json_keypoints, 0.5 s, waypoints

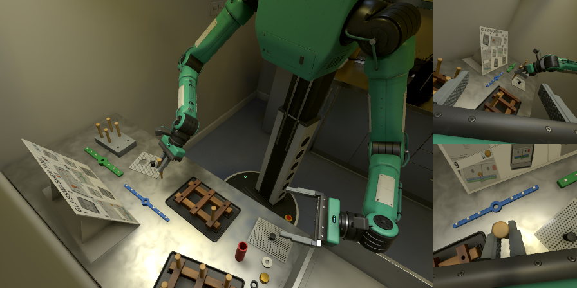R 608 -114 137, 63 -1 -78, -2 -100 0, 12. L 466 361 317, 57 -82 -11, -77 -57 29, 110. Base. Camera 844 482 848, -49 -55 -68, -79 61 7
{"right": {"points": [532.5, -112.6, 230.5, 608.4, -97.7, 137.3, 607.7, -130.0, 137.2]}, "left": {"points": [398.5, 459.4, 329.4, 416.6, 324.3, 335.8, 516.4, 398.3, 297.8]}, "base": [0.0, 0.0, 0.000]}

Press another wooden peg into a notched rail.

{"right": {"points": [493.1, 40.1, 226.2, 561.2, 74.6, 133.1, 567.7, 55.7, 133.1]}, "left": {"points": [398.5, 460.2, 329.1, 416.6, 325.0, 335.5, 516.4, 399.1, 297.6]}}
